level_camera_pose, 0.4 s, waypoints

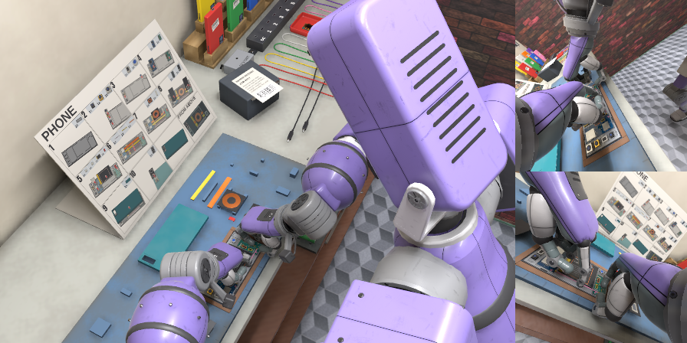R -2 1034 625, -3 100 2, -84 -3 54, 5, tips 18 32 107, 18 60 108, 6 43 74, -10 40 66. L -61 1028 535, -1 100 -3, -47 -3 -88, 0, tips 33 -78 94, 29 -110 122, 5 -40 64, -10 -38 59. Base. Camera 1057, 0 78 63, 100 0 0
R499758406497600502416497554005t500500500i500500500m500500500r500500500 L485757384499600497453497412000t500500500i500500500m500500500r500500500 B500500500

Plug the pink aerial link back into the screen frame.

R500760406498600501416497554001t501504498i501495498m500500498r500501498 L485757384498600497453496412000t500499500i499502500
